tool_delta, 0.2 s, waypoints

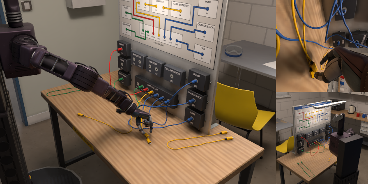R 43 727 1035, 26 77 -59, 91 1 41, 15, tips 13 20 104, 13 58 105, 6 37 62, -8 34 54, -18 33 49. Base. Camera 1568, 0 45 89, 100 0 0

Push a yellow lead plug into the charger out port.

R499500496501500500501t500500500i500500501m500500500r500500501l500500500 B500500500
